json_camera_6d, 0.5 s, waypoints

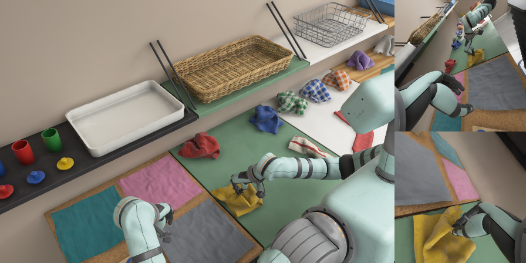R 153 217 1245, 8 70 71, -88 -28 38, 0, tips 12 35 105, 18 43 106, 5 37 105. L -89 265 952, 4 76 64, -33 62 -71, 32, tips 13 -17 105, 18 -62 105, 3 -62 105. Base. Camera 1028, -4 -76 -65
{"right": {"position": [0.153, 0.217, 1.245], "rotation": [-0.460, 0.657, -0.598, -0.884, -0.277, 0.376], "gripper": 0.000, "thumb": [0.012, 0.035, 0.105], "index": [0.018, 0.043, 0.106], "middle": [0.005, 0.037, 0.105]}, "left": {"position": [-0.089, 0.265, 0.952], "rotation": [0.942, 0.183, -0.281, -0.332, 0.620, -0.711], "gripper": 0.032, "thumb": [0.013, -0.017, 0.105], "index": [0.018, -0.062, 0.105], "middle": [0.003, -0.062, 0.105]}, "base": [0.000, 0.000, 0.000]}

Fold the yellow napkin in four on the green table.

{"right": {"position": [0.147, 0.221, 1.226], "rotation": [-0.433, 0.778, -0.455, -0.885, -0.271, 0.378], "gripper": 0.000, "thumb": [0.014, 0.052, 0.099], "index": [0.016, 0.031, 0.100], "middle": [0.004, 0.033, 0.102]}, "left": {"position": [-0.089, 0.265, 0.951], "rotation": [0.942, 0.183, -0.281, -0.332, 0.620, -0.711], "gripper": 0.032, "thumb": [0.013, -0.017, 0.105], "index": [0.018, -0.062, 0.105], "middle": [0.003, -0.061, 0.105]}, "base": [0.000, 0.000, 0.000]}
